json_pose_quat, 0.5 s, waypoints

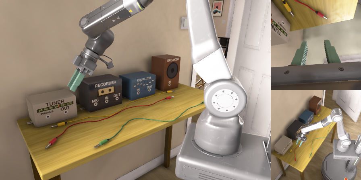R 588 95 209, 35 46 -82, -79 61 0, 36. Camera 75 656 446, 38 -86 -33, -91 -41 1
{"arm": {"position": [0.588, 0.095, 0.209], "rotation": [0.269, -0.422, 0.855, 0.133], "gripper": 0.036}}

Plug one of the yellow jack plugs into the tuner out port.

{"arm": {"position": [0.588, 0.094, 0.093]}}
